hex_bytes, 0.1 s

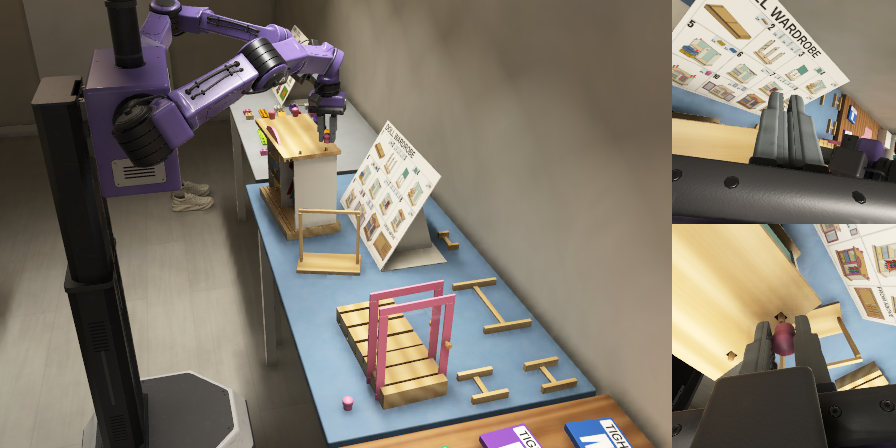R -20 659 1673, 0 100 0, 99 0 -17, 20. L -16 577 1829, 73 60 -32, 27 -69 -67, 4. Base. Camera 962, 0 49 87, 100 -1 0

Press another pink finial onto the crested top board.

8087F9833800800800FCB800800800800800800EC4800800800
